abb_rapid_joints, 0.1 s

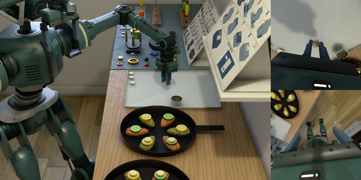R joints 159 15 -117 76 -27 105 -126, 346 -67 475, 0 0 -100, 0 -100 0, 110. L joints 41 94 -51 101 91 -79 84, 352 519 57, 1 0 -100, 97 -23 1, 23. Torso joints 392. Base. Camera 1304 -783 1014, -56 63 -53, 75 66 -1
T_ROB_R: MoveAbsJ [158.5,14.7,-116.7,76.0,-26.7,105.3,-126.4], vmax, fine, tool0;
T_ROB_R: g_MoveTo 110.0;
T_ROB_L: MoveAbsJ [41.0,94.1,-51.3,100.7,91.3,-78.8,84.4], vmax, fine, tool0;
T_ROB_L: g_MoveTo 23.4;
Set_torso [391.9];
Set_base [0.0,0.0,0.0];

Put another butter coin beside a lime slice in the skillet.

T_ROB_L: MoveAbsJ [42.7,89.0,-48.0,105.8,88.0,-84.6,93.3], vmax, fine, tool0;
T_ROB_L: g_MoveTo 21.6;
Set_base [-0.2,0.2,0.0];
